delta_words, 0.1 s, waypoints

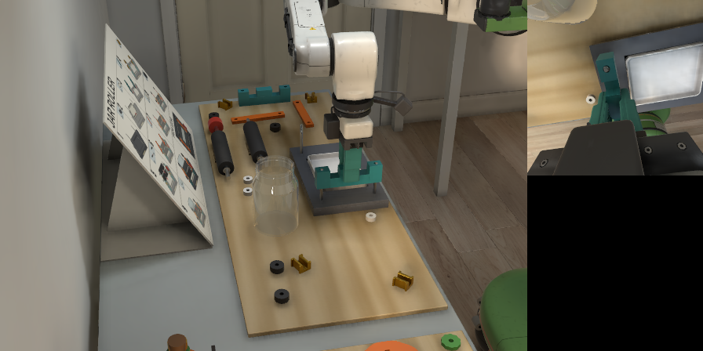R 135 715 1135, 0 100 1, -17 -1 99, 17. Base. Camera 796, -1 54 84, 100 3 0

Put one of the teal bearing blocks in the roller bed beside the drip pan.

R right 1 down 20 tipaway 0 close 8 B500500500
